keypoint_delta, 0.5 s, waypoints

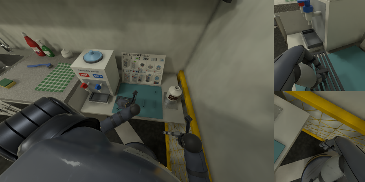R 222 643 122, -49 81 32, 85 53 -4, 96, tips 15 -12 123, 21 106 124, 4 106 125, -13 107 122, -28 104 102. L -98 664 382, 8 81 58, 98 5 -21, 1, tips 16 -34 124, 16 -56 126, 6 -45 63, -10 -42 56, -22 -42 51. Base. Head 28 54. Camera 763, 0 81 59, 100 0 0

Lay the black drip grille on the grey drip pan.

R500500500 L379497493495500502504500500t502494498i501506498m500501502r500499502l500501501 B500500500 E500500
